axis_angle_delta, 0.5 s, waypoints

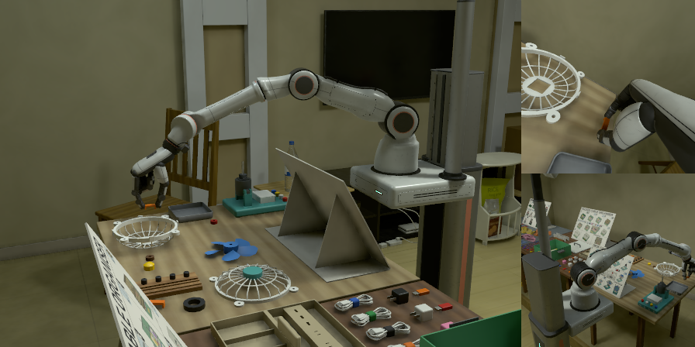R 902 -173 61, 2 0 -100, 100 -10 2, 17, tips 21 39 177, 22 91 178, 10 64 89, -14 60 80, -31 59 73. Base. Camera 1085 1624 631, -30 -92 -26, -95 31 -1

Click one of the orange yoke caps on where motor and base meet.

position: -9.8 0.5 8.5; rotation: 0.10 0.26 0.96 2.4; gripper: 0.2; thumb: 0.1 1.4 -0.3; index: 0.1 -1.2 -0.3; middle: 0.0 0.0 0.0; ring: -0.1 0.2 -0.1; little: 0.0 0.0 0.0
base: 0.0 0.0 0.0
